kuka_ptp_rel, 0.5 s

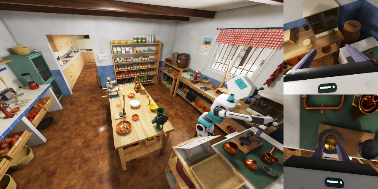R joints 114 3 -110 84 -68 76 -91, 462 27 143, 9 -3 -100, -26 -97 0, 48. L joints 7 147 55 126 -52 108 -64, 267 294 428, 35 61 -71, 87 -50 0, 128. Torso joints 371. Base. Camera 174 -1532 1172, -67 50 -55, 59 81 1

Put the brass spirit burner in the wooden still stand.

R: PTP_REL {A1 -0.49, A2 -0.23, A3 -0.34, A4 0.25, A5 -0.47, A6 -0.58, A7 0.46}
R: GRIP(37.8)
L: PTP_REL {A1 0.03, A2 -0.10, A3 -0.04, A4 0.05, A5 -0.04, A6 0.01, A7 -0.02}
